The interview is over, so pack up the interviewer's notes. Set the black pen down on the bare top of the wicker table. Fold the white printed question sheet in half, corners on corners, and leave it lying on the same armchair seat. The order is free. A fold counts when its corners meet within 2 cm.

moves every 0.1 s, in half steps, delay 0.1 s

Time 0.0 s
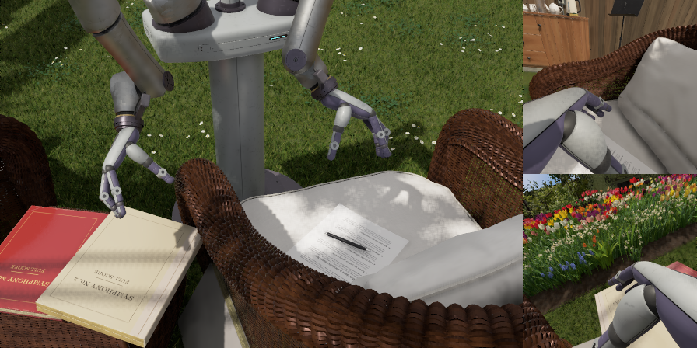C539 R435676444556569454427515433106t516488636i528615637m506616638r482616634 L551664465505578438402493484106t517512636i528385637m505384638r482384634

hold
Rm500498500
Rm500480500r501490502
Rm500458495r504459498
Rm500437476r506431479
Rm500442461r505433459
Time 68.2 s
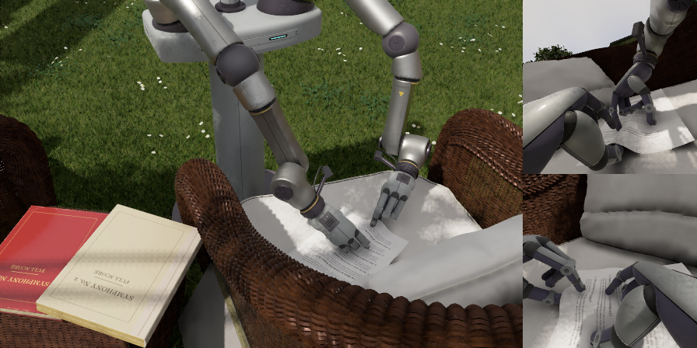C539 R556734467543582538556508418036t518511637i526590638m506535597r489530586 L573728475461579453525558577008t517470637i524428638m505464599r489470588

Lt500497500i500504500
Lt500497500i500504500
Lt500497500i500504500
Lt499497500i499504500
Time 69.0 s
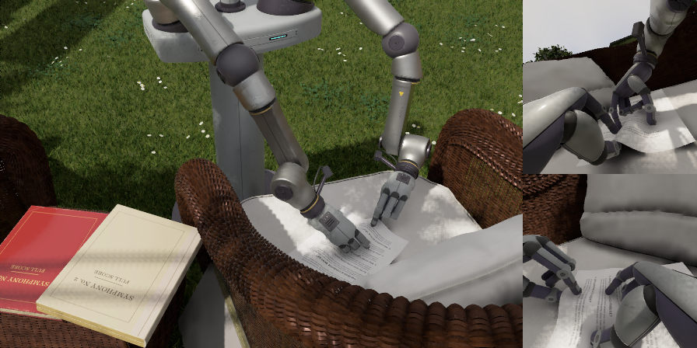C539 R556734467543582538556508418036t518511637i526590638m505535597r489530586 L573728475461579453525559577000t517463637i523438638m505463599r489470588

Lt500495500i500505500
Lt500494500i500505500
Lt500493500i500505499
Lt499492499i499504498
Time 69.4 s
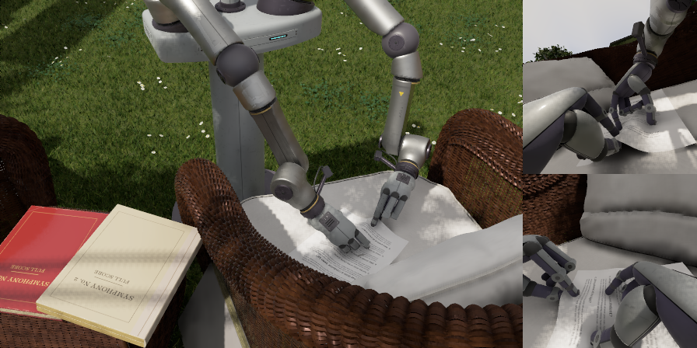C539 R556734467543582538556508418036t518511637i526590638m505535597r489530586 L573728475461579453525559577000t517461638i523444638m506463599r489470588

Lt499491499i500504499
Lt499490499
Lt499490499
Lt500487496i500508497m500502498r500500499
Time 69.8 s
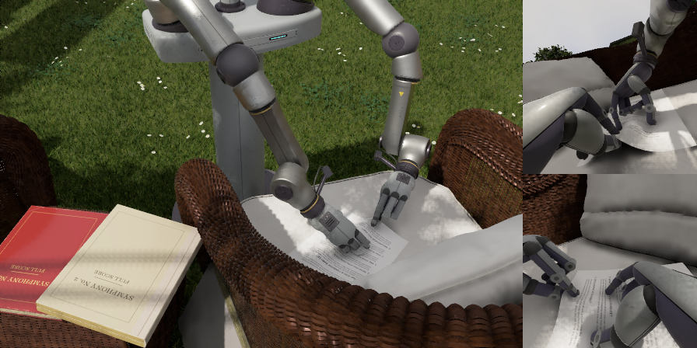C539 R556734467543582538556508418036t518511637i526590638m506535597r489530586 L573728475461579453525559577000t517459639i523444638m505462600r489470588

Lt501479492i499516493m500502495r500501496
Lt501473490i498522490r500502495
Lm500502495r500501495
Lm500502495r500501495
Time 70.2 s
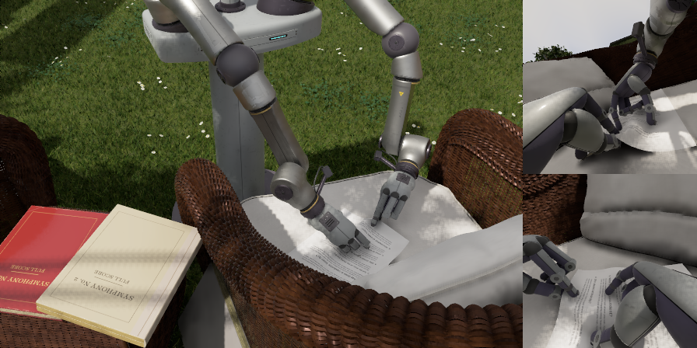C539 R556734467543582538556508418036t518511637i526590638m505535597r489530586 L573728475460579453525559577000t517458639i523445638m506463598r489471585

Lm500502495r500501495
Lm500502495r500501495
Lm500502495r500501495
Lm500502495r500501495
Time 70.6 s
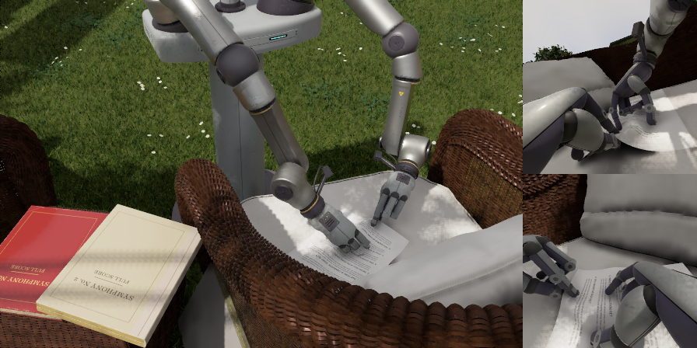C539 R556734467543582538556508418035t518511637i526590638m506535597r489530586 L573728475461579453525559577000t516457639i523445638m505463597r489472578

Lm500502495r500500495
Lm500502495r500500496
Lr500499497
Lm500502495
hold
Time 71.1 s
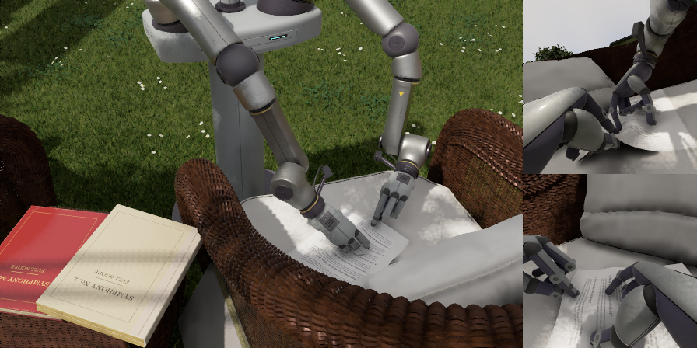C539 R556734467543582538556508418035t518511637i526590638m506535597r489530586 L573728475461579453525559577000t516457639i523445638m505463595r489472571

Lm500502495
hold
Lm500502495
hold
Lm500502495
L502500501
hold
Lm500502495
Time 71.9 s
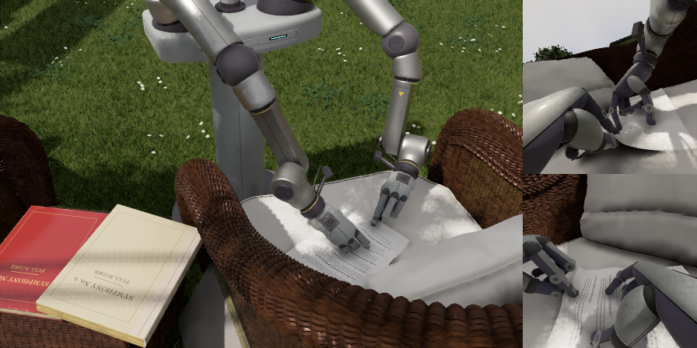C539 R556734467543582538556508418035t518511637i526590638m506535597r489530586 L573728475460579453525559577000t514456638i523445638m505463594r489472571

hold
hold
hold
hold
L500500500m500502495
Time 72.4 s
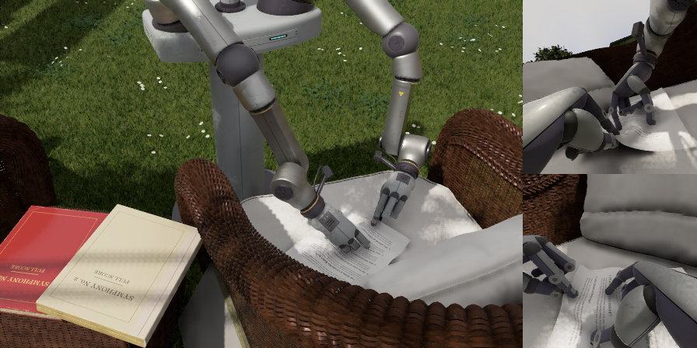C539 R556734467543582538556508418035t518511637i526590638m505535597r489530586 L573728475461579453525559577000t514456638i523446638m506463593r489472571

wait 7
Lm500502495
hold
hold
hold
hold
hold
hold
Rt498500500
Rt498499500i500501501m500501501r500500501
Rt498498500i500503501m500501502 Lm500502495
Rt498497499i500504500r500501502
hold
Ri500503500
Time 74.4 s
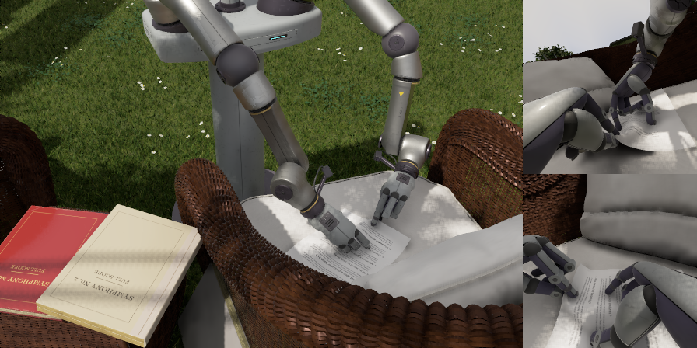C539 R556734467543582538556508418037t518510637i526591638m505536598r489530587 L573728475461579453525559577000t513456638i523446638m505463592r489472571

R500498500t498498500i500503500
R500486500
R500470500500502500500
R496450499500508500500t500501500i500499500
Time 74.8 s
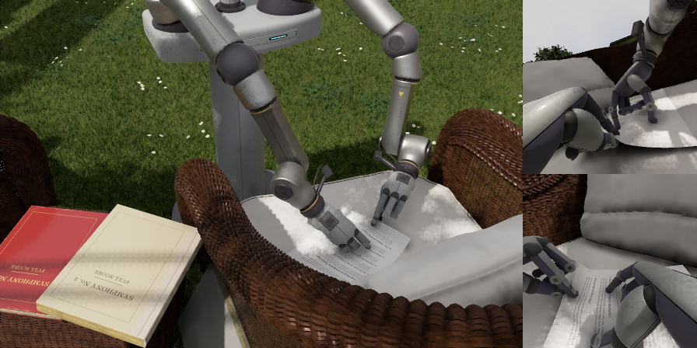C539 R556733468543582538556508417042t516507637i526595638m506536598r489531588 L573728475461579453525559577000t513456638i523446638m506463592r489472571

R486448501501516498500
R477466502501524498500t501501500
R470488504501532498500
R469498502501536498500
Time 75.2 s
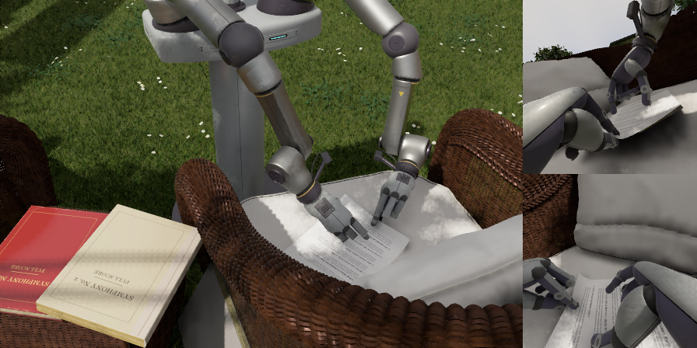C539 R554724467547581534548508413041t516508637i526594638m505536598r489531588 L573728475461579453525559577000t513456638i523446638m506463592r489472571

R469500502501536498500
R469500502501534498500
R470500504500534500500
R472500502500536500500
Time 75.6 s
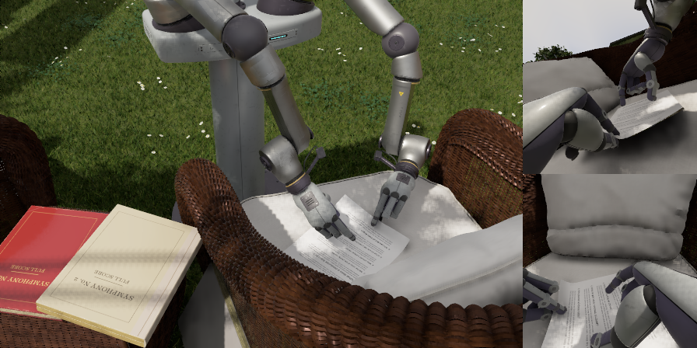C539 R547723467556580520524508403041t517508637i526594638m506536598r489531588 L573728475461579453525559577000t513456638i523446638m506463592r489472571

R470500504500536497500
R470500504500536497500
R470500504501534498500
R472500502501536498500
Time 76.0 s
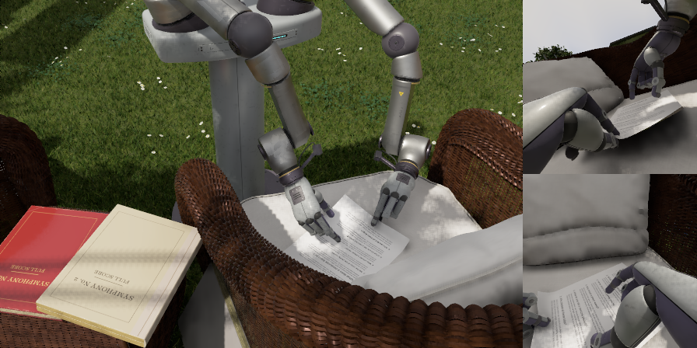C539 R540723467561579502494508400041t517508637i526594638m505536598r489531588 L573728475461579453525559577000t513456638i523446638m505463592r489472571

R473500503500536500500 L502496501
R473500503500534500500 L502486504501500498500
R472500502500534497500 L501468508505500497500
R473500503500536497500 L501444514509500492500
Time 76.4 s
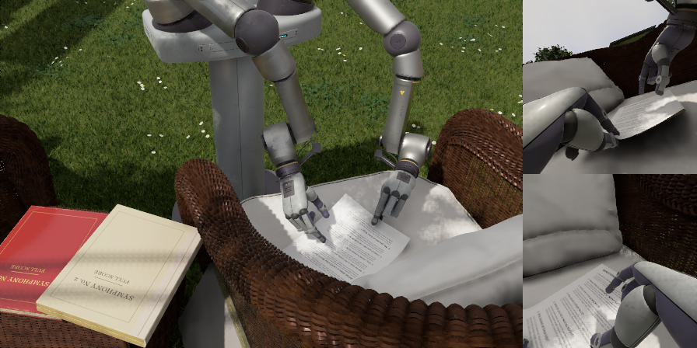C539 R533723467560579487468508406041t517508637i526594638m505536598r489531588 L573727476461579453525558577000t513456638i523446638m505463591r489472571

R475504505501534498500 L501426520512500489500
R477512502501530498500 L500420521515502489500
R483520501500524500500 L499428520514502491500
R490526502 L500448516508502494500
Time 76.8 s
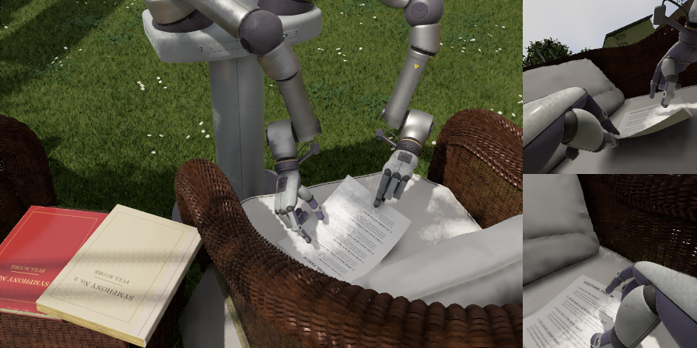C539 R528724467557578474448509415041t517508637i526594638m505536598r489531588 L573715479466584458527551581000t513455638i523446638m505463591r489472571

R497522500500504500500 L501470508505502497500m500502495
L500488503
hold
R500500500
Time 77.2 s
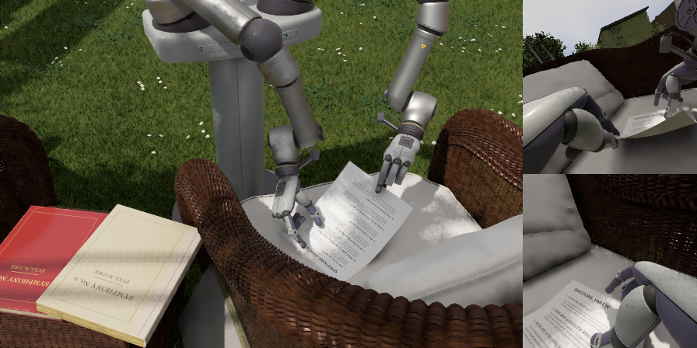C539 R526728467554578469441509420041t517508637i526594638m506536598r489531588 L574705482470588464530545584000t513455638i523446638m506463591r489472571

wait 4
R499502502
R499502504500498500500
R498504509500496500500
R496504510
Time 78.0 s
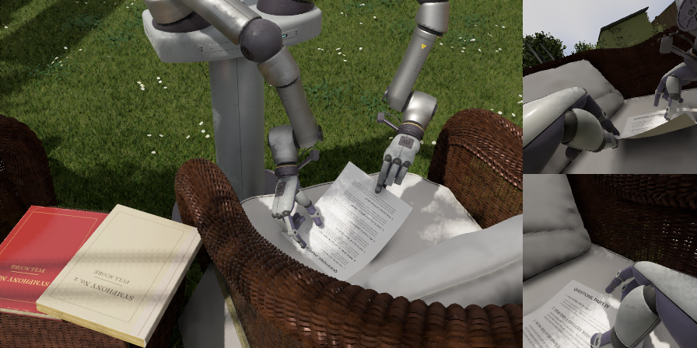C539 R526728467554578469441509420041t517508637i526594638m505536598r489531588 L573705482469588464530545584000t513455638i523446638m505463591r489472571

R496504510500498500500
R496504510500496500500
R496506510
R498506509500498500500
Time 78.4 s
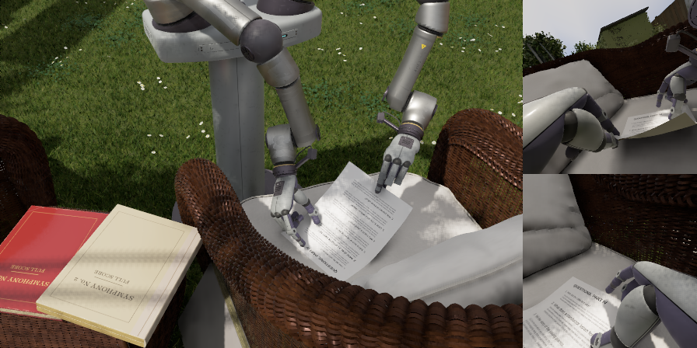C539 R525729469555578471443509418041t517508637i526594638m506536598r489531588 L573705482469588464530545584000t513455638i523446638m506463591r489472571

R498506509500498500500
R498506509500498500500
R498508509500498500500
R496506507500496500500
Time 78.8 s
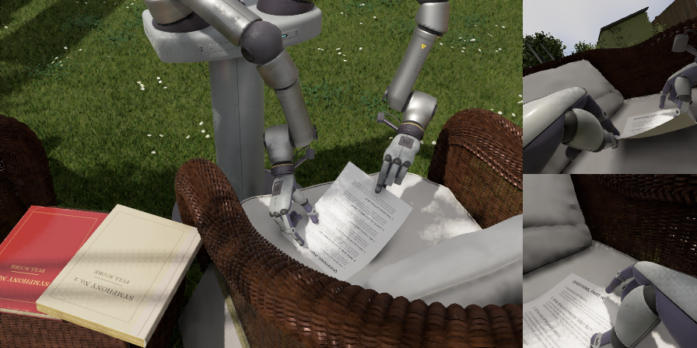C539 R525731471556578472445509417041t517508637i526594638m505536598r489531588 L573705482469588464530545584000t513455638i523446638m506463591r489472571

R496506507
R498506509500498500500
R498508509500498500500
R498508509500498500500
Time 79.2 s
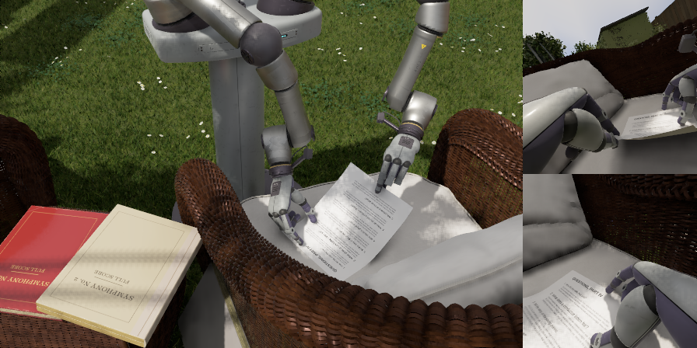C539 R524732473556578473446509416041t517508637i526594638m506536598r489531588 L573705482469588464530545584000t513455638i523446638m505463591r489472571

R496508507500498500500
R498508506
R499510502
R500512500
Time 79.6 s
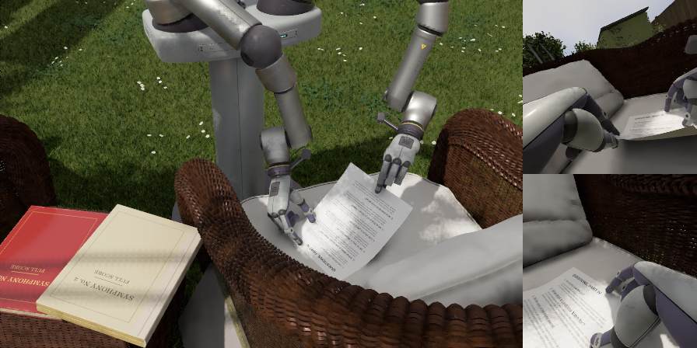C539 R524734475557578474448509415041t517508637i526594638m506536598r489531588 L573705482469588464530545584000t513455638i523446638m505463591r489472571

R500498500
hold
hold
R500502500
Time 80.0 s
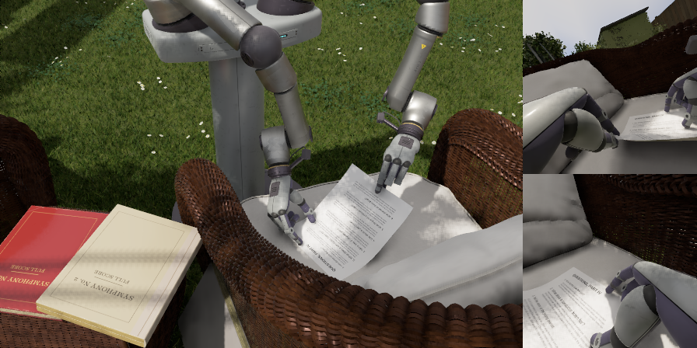C539 R524734475556578473448509415041t517508637i526594638m506536598r489531588 L573705482469588464530545584000t513455638i523446638m505463591r489472571

hold
hold
R500502500
R500504500
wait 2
